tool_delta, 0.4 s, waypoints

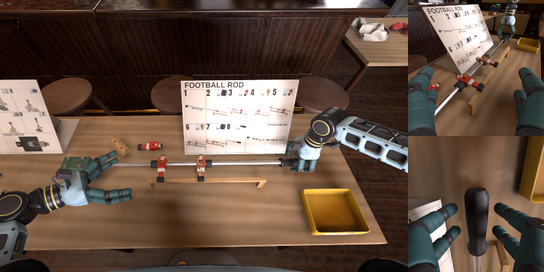R 333 610 321, -1 100 0, 1 0 -100, 49, tips 19 -33 131, 19 32 131, -19 32 131, -19 -31 131. L -240 498 218, 83 27 49, 51 0 -86, 112, tips 19 66 131, 19 -66 131, -19 -66 131, -19 66 131. Base. Head 0 54. Camera 691, 0 81 58, 100 0 0

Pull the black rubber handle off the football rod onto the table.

R500500500500500500491t500505500i500495500m500495500r500504500 L500500500t500500500r500500500 B500500500 E500499
